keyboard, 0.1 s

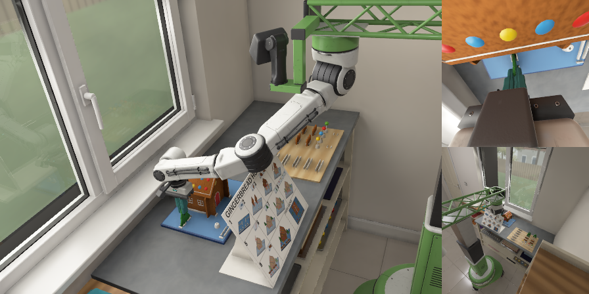R -250 972 1182, -1 100 -1, 89 0 -45, 5. Base. Camera 1052, -6 52 85, 99 11 0

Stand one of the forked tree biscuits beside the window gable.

> z10
